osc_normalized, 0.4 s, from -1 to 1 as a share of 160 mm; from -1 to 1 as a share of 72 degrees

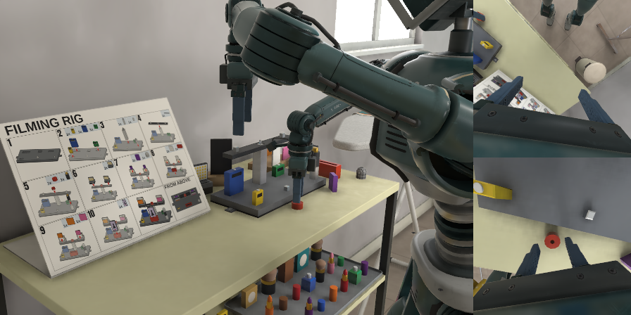R 301 -372 39, -1 0 -100, -10 -99 0, 50. L 416 -12 324, 0 0 -100, 0 100 0, 110. Base. Camera 296 927 534, 13 -95 -29, -99 -14 1

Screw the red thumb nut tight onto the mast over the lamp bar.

[0.001, -0.002, -0.019, 0.000, 0.000, 0.000, 0.10, 0.000, 0.000, 0.000, 0.000, 0.000, 0.000, -1.00, 0.000, 0.000, 0.000]
